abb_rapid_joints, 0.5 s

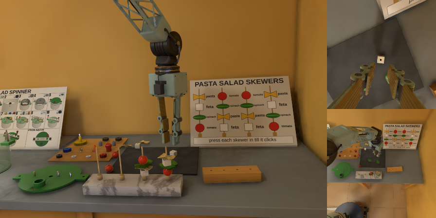R joints -26 47 85 0 49 1, 821 381 87, -2 -1 -100, 41 -91 0, 34. Torso joints 155. Base. Camera 405 -496 404, 40 89 -21, 90 -42 -6
MoveAbsJ [-25.8,47.3,85.3,-0.1,48.6,1.3], vmax, fine, tool0;
g_MoveTo 34.1;
Set_torso [155.0];
Set_base [0.0,0.0,0.0];

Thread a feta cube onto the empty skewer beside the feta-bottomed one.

MoveAbsJ [-26.1,48.5,84.1,-0.1,47.2,0.1], vmax, fine, tool0;
Set_base [-0.1,0.1,0.0];
